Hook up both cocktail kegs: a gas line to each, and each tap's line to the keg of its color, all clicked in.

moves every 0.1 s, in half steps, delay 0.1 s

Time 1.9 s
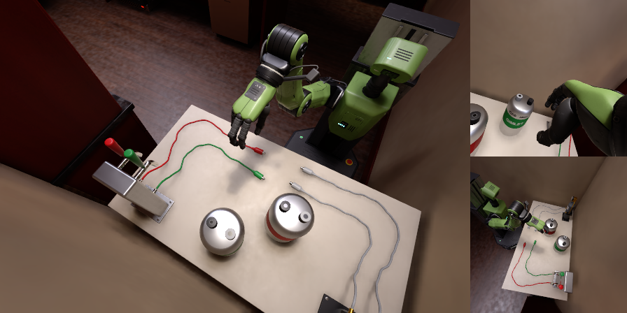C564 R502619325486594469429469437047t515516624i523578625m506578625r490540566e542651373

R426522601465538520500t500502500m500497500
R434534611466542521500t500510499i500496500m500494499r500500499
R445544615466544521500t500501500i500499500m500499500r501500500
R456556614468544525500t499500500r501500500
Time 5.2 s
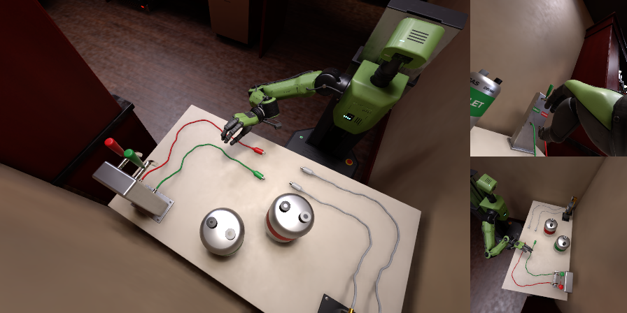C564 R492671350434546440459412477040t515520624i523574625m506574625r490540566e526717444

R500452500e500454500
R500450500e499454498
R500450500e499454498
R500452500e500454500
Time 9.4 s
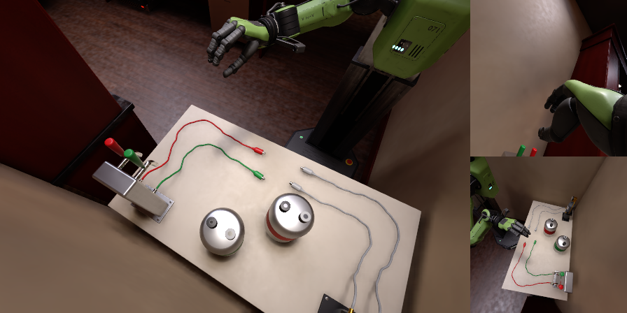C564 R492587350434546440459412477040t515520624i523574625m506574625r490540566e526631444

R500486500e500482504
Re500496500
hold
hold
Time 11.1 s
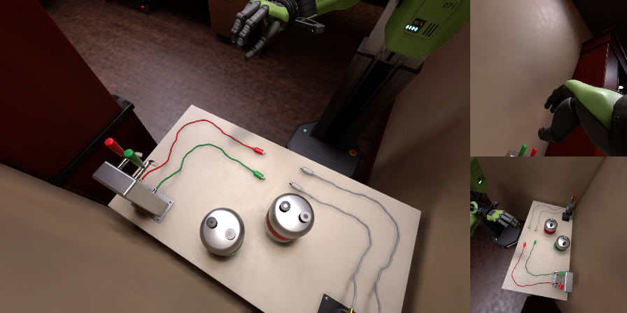C564 R506584356439547436460412473040t515520624i523574625m506574625r490540566e535627451

B500500560
B499500568
R500502496 B500500574
B500500578
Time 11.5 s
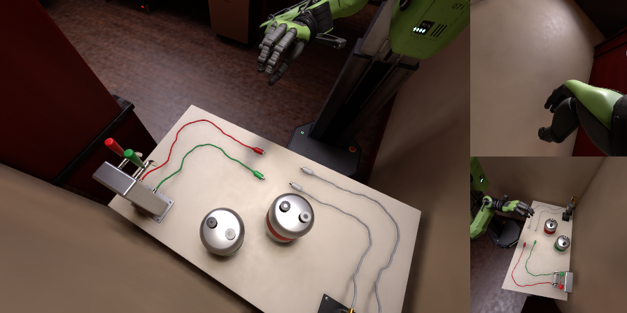C564 R520584334449547428465412468040t515520624i523574625m506574625r490540566e533627434

B500500579
B500500578
B500500576
B500500570
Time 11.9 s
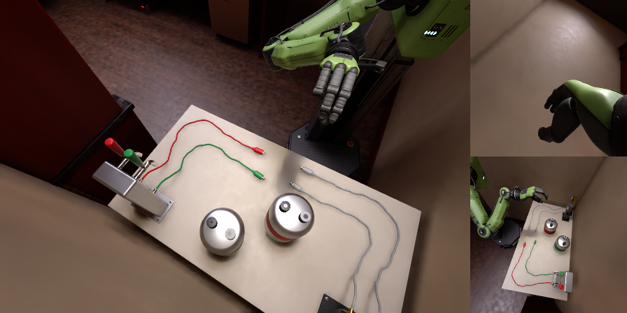C564 R549584303469547417474412460040t515520624i523574625m506574625r490540566e538628400

B500500563
B500500554
B500500543
B500500531
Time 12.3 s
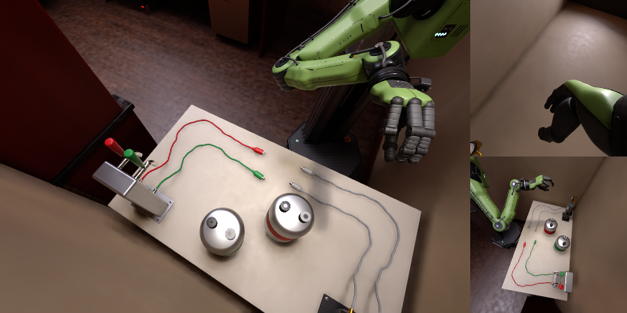C564 R571584288483547413481412456040t515520624i523574625m506574625r490540566e543628385

R497500504 B500500518
hold
R497498504
hold
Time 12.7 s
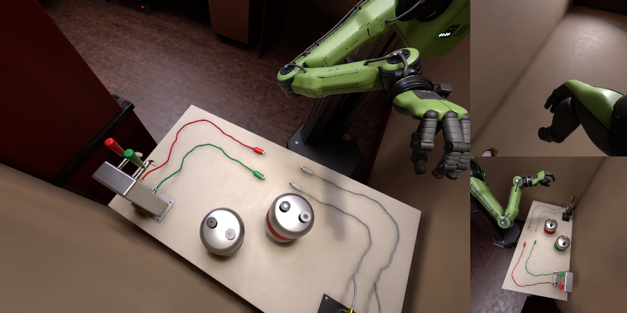C564 R580584284488547412484412455040t515520624i523574625m506574625r490540566e545627379

hold
hold
R493524492504494500500
R484550484508488498500
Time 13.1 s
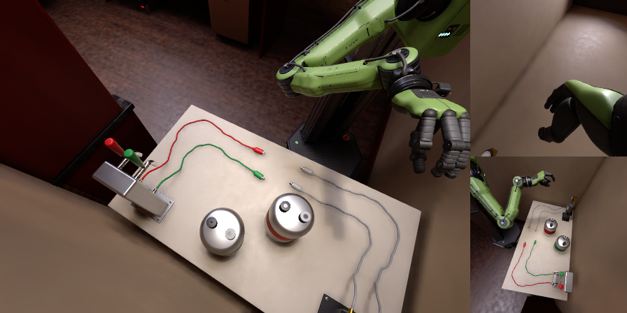C564 R579584284488547412484412455040t515520624i523574625m506574625r490540566e545627379

R472576474514482497500
R466594471519474496500
R461604471524468493500
R457608476529466491500e461396538
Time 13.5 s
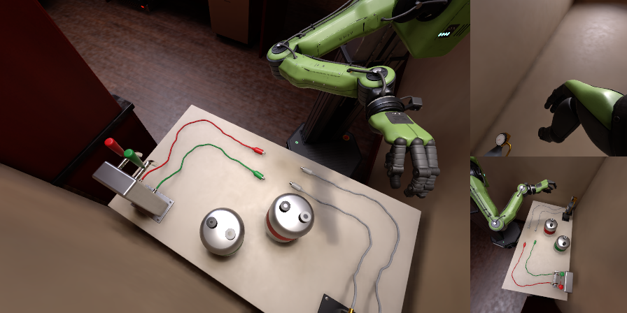C564 R575598279500555416489417446040t515520624i523574625m506574625r490540567e535615390

R454604487532466487500
R450598501532466484500
R446596514533466481500
R440588529534468479500
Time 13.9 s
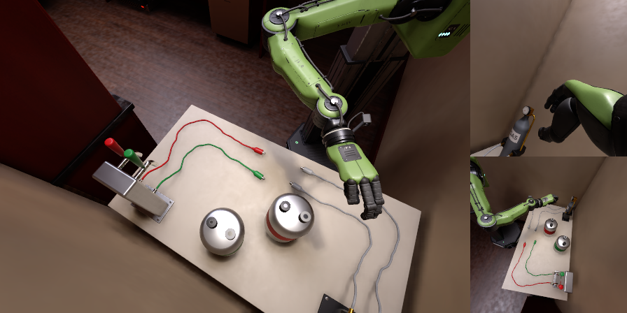C564 R566621277524570433497431428040t515520624i523574625m506574625r490540567e529597395

R436588545535472476500
R431584561535476476500
R429580574533482477500
R429576581531488478500
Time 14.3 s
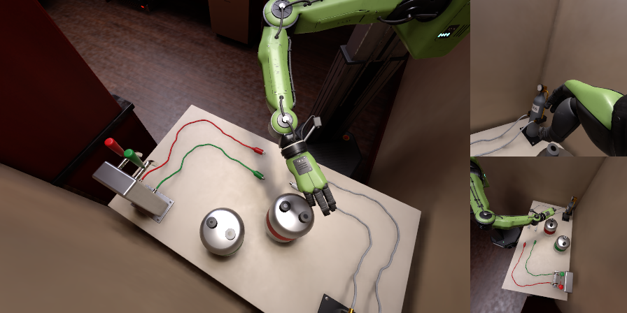C564 R553640286548577458504450413040t515520624i523574625m506574625r490540567e529592395

R429574586529494479500
R431574589528500480500
R431574589527508483500
R433576588527514487500
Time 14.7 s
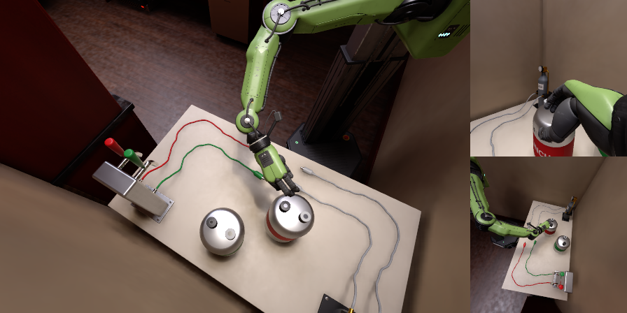C564 R538656305562575477502469405040t515520624i523574625m506574625r490540567e529595398

R434576587528520489500
R434576587527524492500
R436578586527528494500
R440580584525532500500
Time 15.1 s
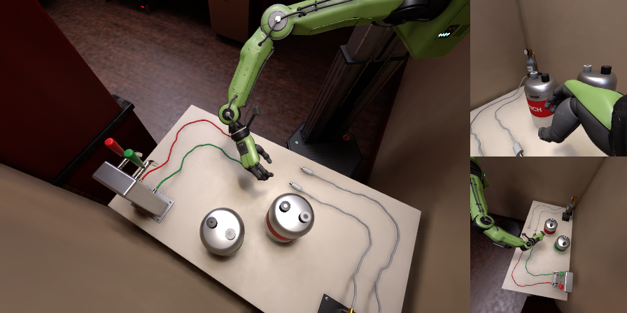C564 R524672323566573483487489402040t515520624i523574625m506574625r490540567e529601403

R449580572523534503500
R462578558520534507500
R482568533516528512500
R498556513511522515500
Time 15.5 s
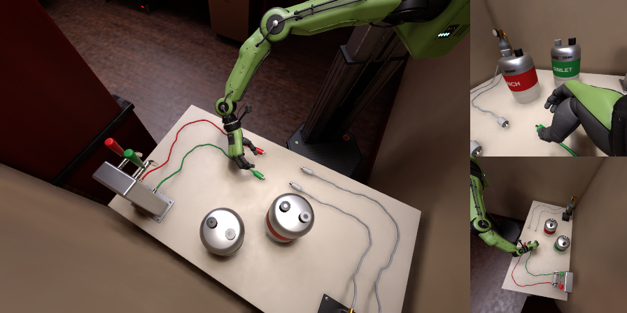C564 R512691340560577479461505408040t515520624i523574625m506574625r490540567e530607412

R509538495505514513500
R512524489501508511500
R509510491
hold
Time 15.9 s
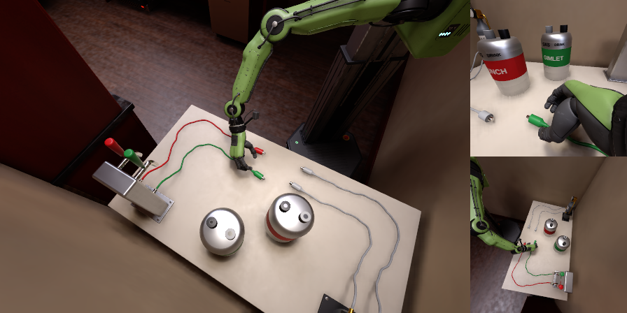C564 R513698339552582477452505412040t515520624i523574625m506574625r490540567e531608414

hold
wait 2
R501500497
hold
hold
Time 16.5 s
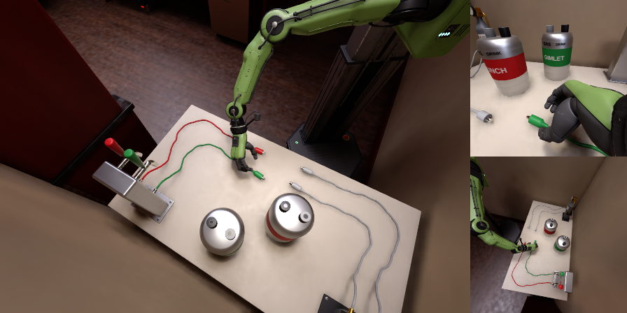C564 R513698339551583476452504412040t515520624i523574625m506574625r490540567e531609413

hold
R506512494501506506500
R514524488500512512500
R520536482497516515500
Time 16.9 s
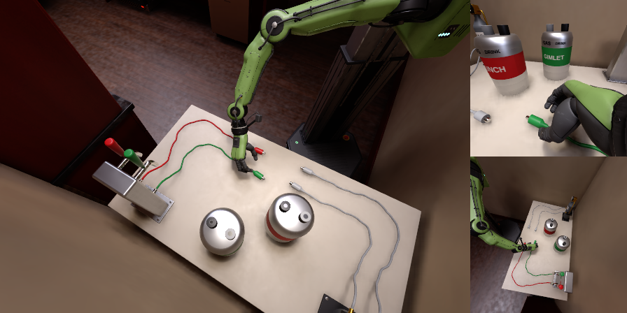C564 R514700338548584476450503413040t515520624i523574625m506574625r490540567e531609414

R520542482494516517500
R519542485492512514500
R517538486490508510500
R512530489492506507500
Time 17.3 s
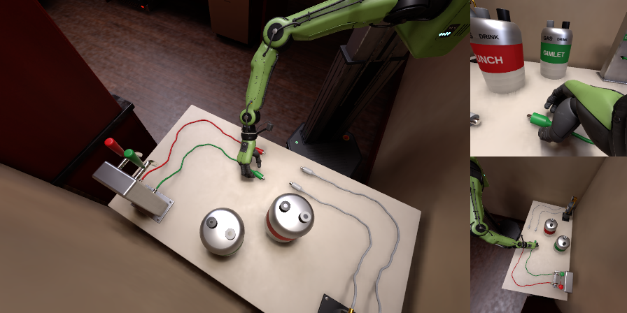C564 R518708334536587467442493419040t515520624i523574625m506574625r490540567e534618418

R509522491496504505500t500504500i500496500m500496500
R504512495i500495500m500495500
Rt500504500i500495500m500495500
R500502500t499503500i500495500m500495500
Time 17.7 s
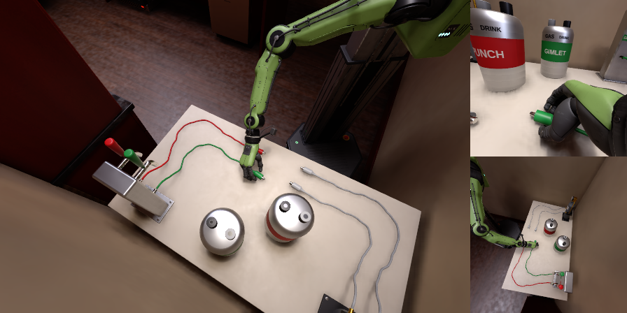C564 R519712333533587463440489421033t516522624i523570625m506571625r490540567e538625420

Rt499503500i500495500m500495500
Rt499503500i500495500m500495500
Rt499504500i500495500m500495500
Rt499504500i500495500m500495500
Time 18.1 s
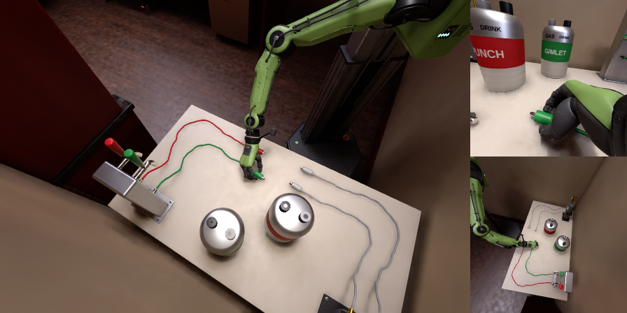C564 R519712332533587464440489421024t516526624i523564625m506565626r490540567e538625420

Rt499504500i500495500m500494500
Rt500499500i500499500m500494500
Rm500494500
Rt500507498i499495498m500497498r500500499
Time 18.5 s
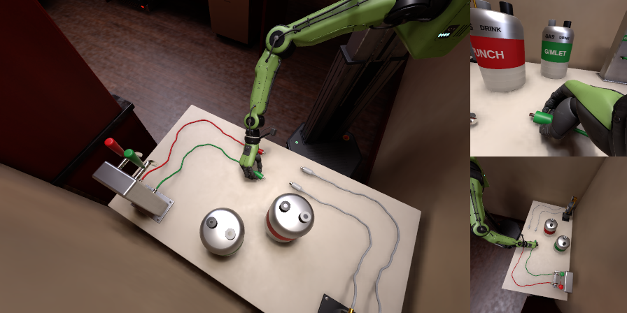C564 R519712332533587463440489421022t515525625i524562626m507561626r490540567e538625419

Rt501520495i499490497m499493496r500500497
Rt502529490i498486495m499489494
Rt503530489i498485495m499487494r500500497
R501502502500502500500t503528490r500500497
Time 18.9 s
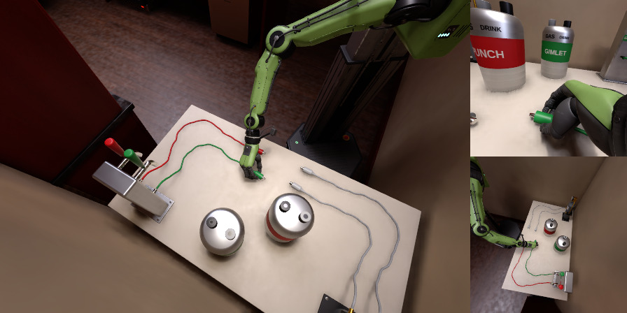C564 R519712332533587463440489421017t515529624i524561625m506561625r490540563e538625420

Rr500500497
Ri497485494r500500497
hold
R500498504r500501497
R498476505504496495500
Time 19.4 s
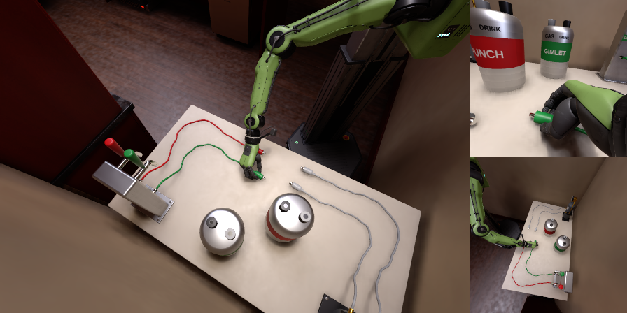C564 R519712332533587463440489421017t515528624i524560625m506561625r490540560e538626420

R494450506510490490500t503525491i497487495m499489495r500501498
R489426501515480482500t503522493i498488496m499491496r500501498
R483412491517470481500
R472410463514466501500r500501499
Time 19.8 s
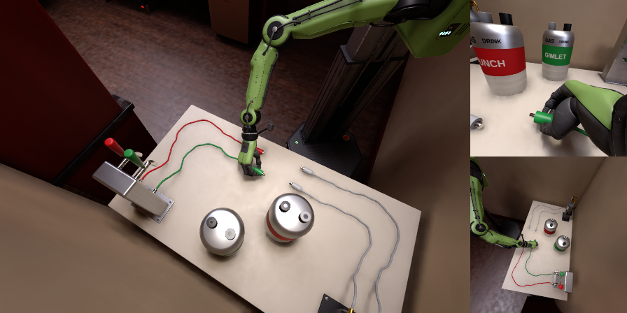C564 R518701333543586473447500415018t515528624i524561625m506561625r490542557e530607412

R462418436508466527500t503524492i497487495m500489495r500501499
R461436426499472547500t504527491i497485495m500488495
R461452430493480557500t504528489i497484494
R464460435488484560500
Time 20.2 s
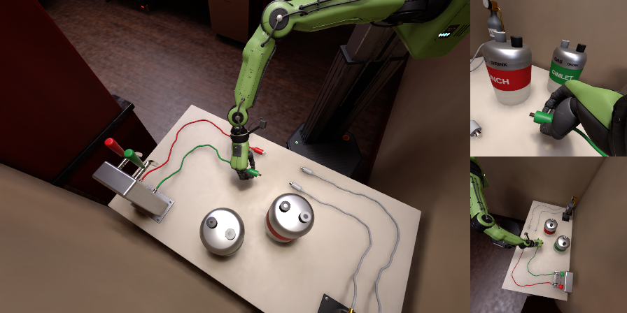C564 R509686321528595485467495406017t515528624i524561626m507561625r490543555e528594399

R467462441488488560500t503528490
R470462446489492561500
R472458449490494563500
R475452455491496562500
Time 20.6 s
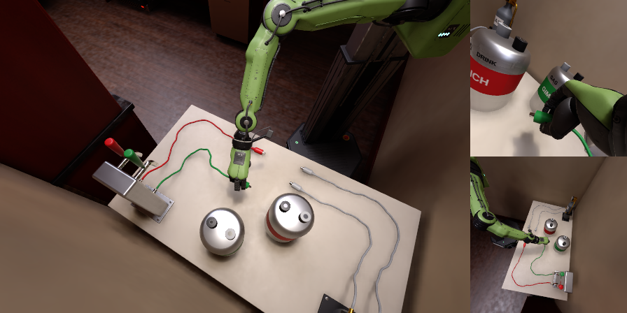C564 R502679310492597479480478405017t516528624i524561626m507561625r490543555e529593397

R475446459493500561500
R475440464498502561500
R479438466500504557500
R480438468504506553500
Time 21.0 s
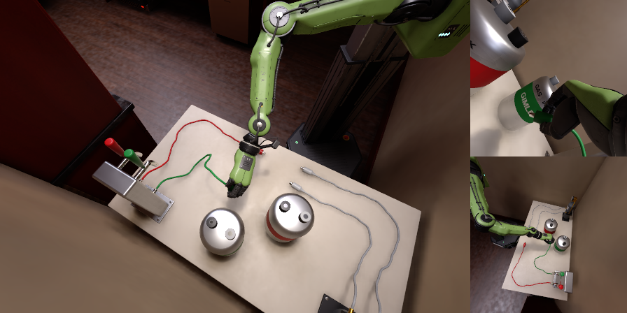C564 R495667301451584475493467406017t516528624i524561626m507561625r490543555e529598399

R480440465506508547500
R481442462509510541500
R482444460512510534500
R483446454516508528500
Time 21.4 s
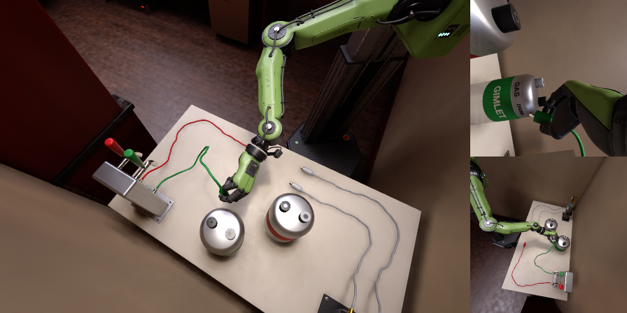C564 R489654295425564482498470405017t516528624i524561626m507561625r490543555e532612398

R483448450517506522500
R484450447520506519500
R482450448522504515500
R483458450524502510500
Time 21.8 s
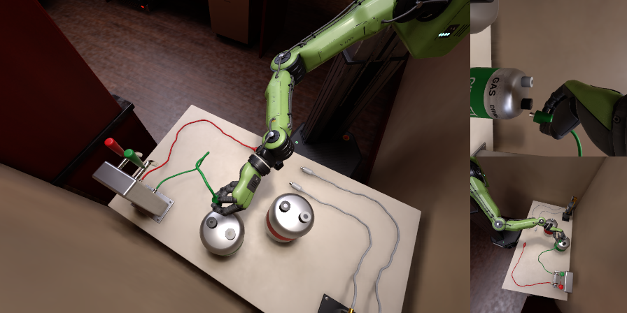C564 R486644285415552493497482402017t516528624i524561626m507561625r490543555e541625384

R486470455524498505500
R490494462523494503500
R492514470520492503500
R496528484
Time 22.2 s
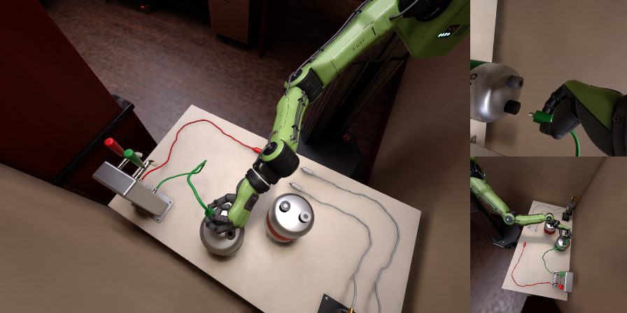C564 R483639275413549501497498400017t516528624i524561626m507561625r490543555e550624366

R499530498503496501500
R500522504
hold
hold
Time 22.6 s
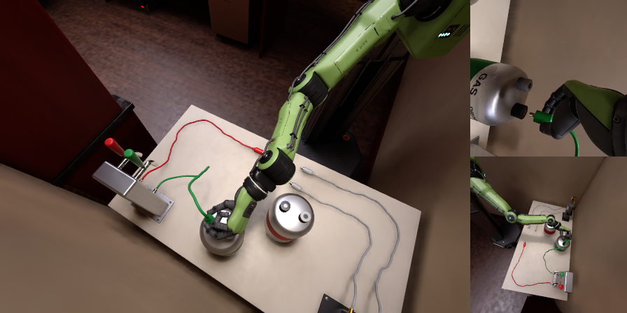C564 R482645274413549501501503400017t516528624i524561626m507561625r490543555e552625363

hold
hold
R500504500497500499500
R498508501
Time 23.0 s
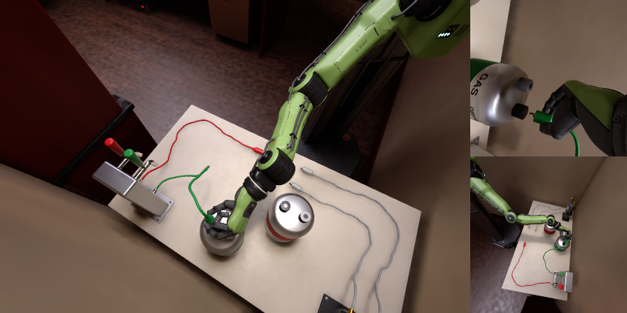C564 R482645274413549501501503400017t516528624i524561626m507561625r490543555e552625363

R498510501499500498500
R500508500
R500508500
R500510500
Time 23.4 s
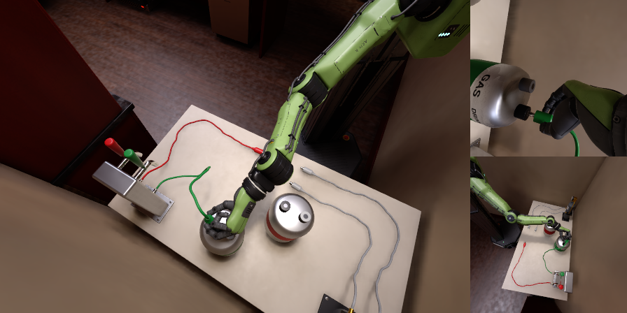C564 R482647274413550500501502400017t516528624i524561626m507561625r490543555e553625364

R500510500500498500500
R502510499
hold
hold
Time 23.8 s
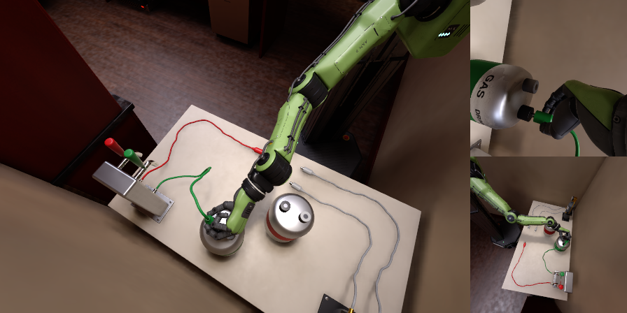C564 R482649274413550500501501400017t516528624i524561626m507561625r490543555e553626364

hold
hold
R500506500t504539482i496477490m499482491r500500501
R500514500500498500500t505545476i495474488m498479489
R498522501t505547475i494472487m497477488
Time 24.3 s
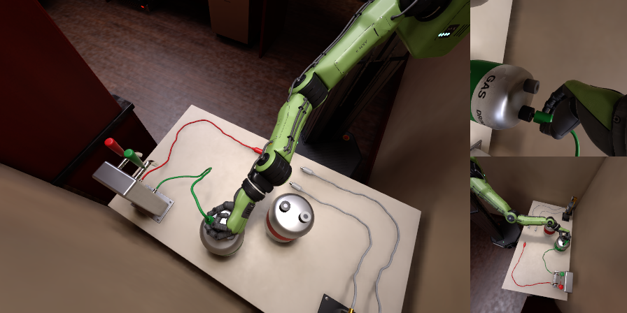C564 R482649273413550499502501400017t516529624i525560626m508561625r490543556e553626364

R497528502500496500500t506548474i492474487
R497538502r500500499
R492548502503498498500
R489556501505498497500t508549473i495475488m498478487
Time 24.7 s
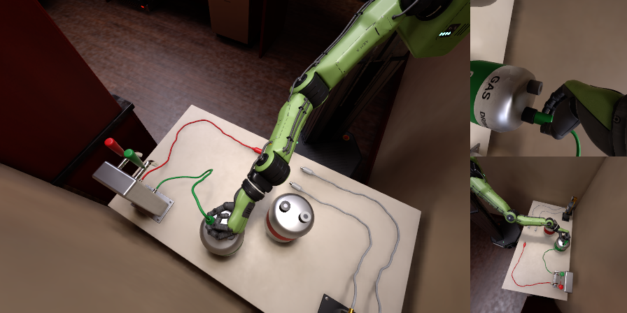C564 R482651273413549496504499400016t513528624i524558625m507559625r490543556e553626364

R490560503
R488560502
R487558501507500496500
hold
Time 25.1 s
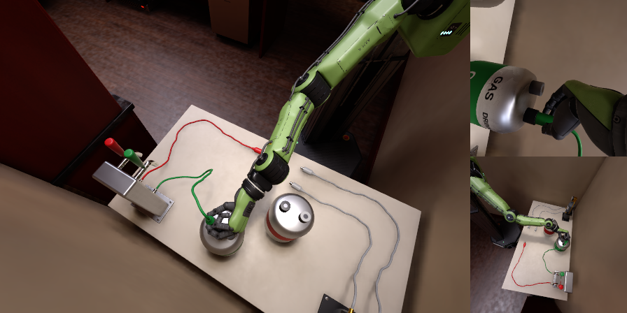C564 R482652273412548494506498400016t510528624i522558625m505559625r490543555e553627364

hold
R488542500509502495500t511547476i497477489m500479488
R493528499509504495500t509540482i498481492m500483491r500501500
R495516498507504496500t508533487i498484494m500486493
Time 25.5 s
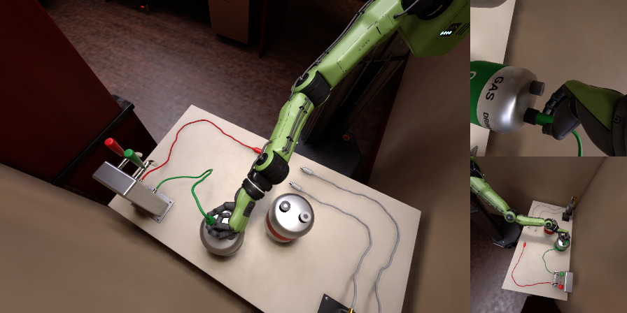C564 R482652273412548495505499400016t511528624i523558625m505559625r490543555e553627364

R499504498505504497500t506526492i498488496m501490495
R499494498t506522494i498490497m503492497
R499488498502502499500t504520495i499491497m501493497
R500484500502502499500t503518495i499492497
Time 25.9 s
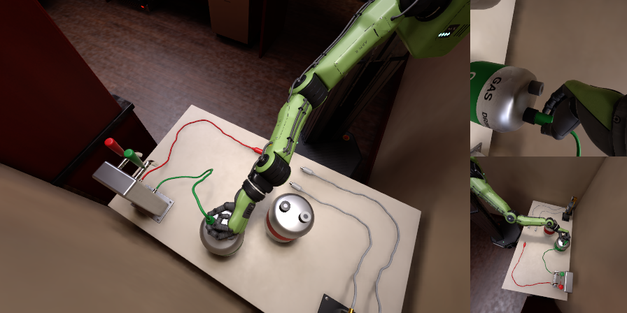C564 R482652273413550498503501400018t513526625i523559625m506559625r490544555e553627364

R502482499500502500500t501517496i499492498m500494498
R502482499t500516496i498493498m500495498
hold
Rt497515496i499494498
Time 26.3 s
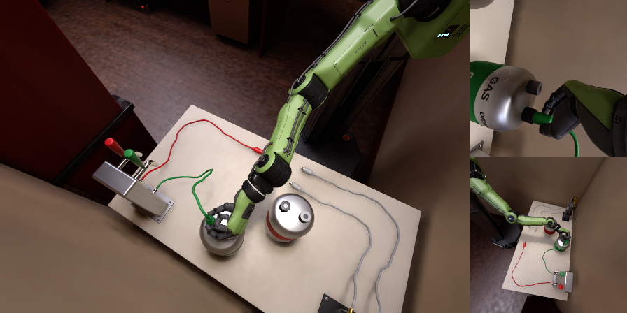C564 R482651273414550499502502400019t516526625i524559626m506559625r490544555e553626364

Rm500496498
Rt497511498i499495499m500497499
Rt499504499i499498499m500499499
Rt500499500i499501500m500501500
Rt500498500i500502500m500503500
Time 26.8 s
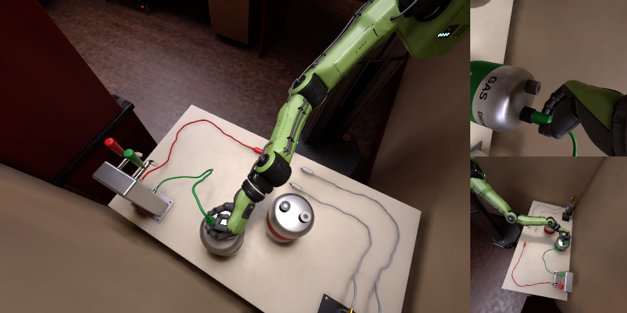C564 R482650273413550499502501400019t516525625i524559626m506559625r490544555e553626364

R501500502t500497500i500504500m500505501
Rt500496500i500505500m500505501
Rt499495499i500510500m500509500r500498504
Rt499499499r500499505
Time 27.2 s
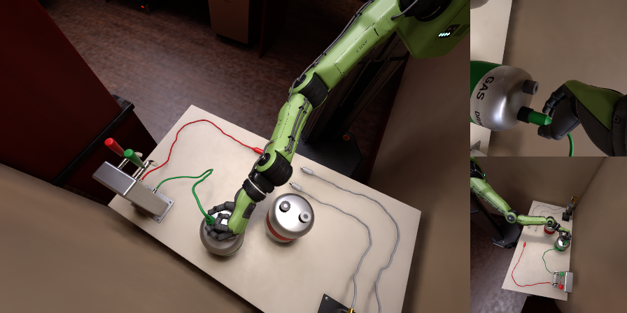C564 R482649273413550499502501400027t517521625i524563626m506563626r490544555e553626364

Rt499502499r500499505
Rt499503500r500499506
R504498500t499503500i500500499
R521486500r500498504
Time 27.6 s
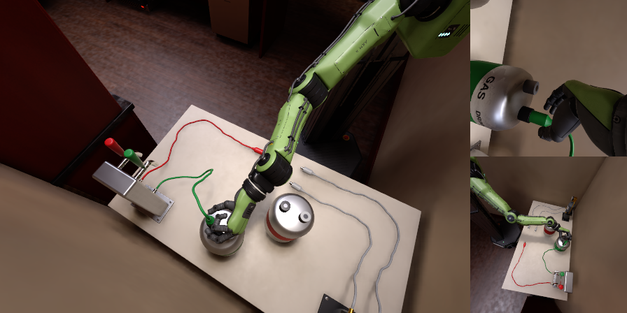C564 R482649273413550499502501400035t515521624i524571626m506571625r490542562e553626364

R540472503t500497500i500503500m500504500
R553466525502504499500t500497500
R556468551503510501500r500500501
R547480575505514502500
